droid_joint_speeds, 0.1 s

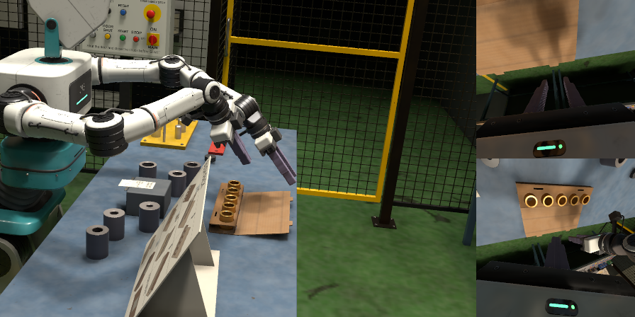R joints 94 33 -80 86 -95 66 -118, 622 -63 206, 44 40 -80, 2 89 45, 0. L joints 96 11 -110 52 77 -51 49, 761 114 97, 62 -1 -78, 2 100 0, 42. Torso joints 365. Base. Camera 672 -1756 825, -4 94 -34, 99 7 8

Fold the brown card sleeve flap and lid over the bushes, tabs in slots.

[0.00, 0.00, 0.00, 0.00, 0.00, 0.00, 0.00, 1.00, -0.34, -0.19, 0.04, -0.49, -0.05, 0.22, -0.20, 0.67, 0.000, 0.000, 0.000, 0.00]
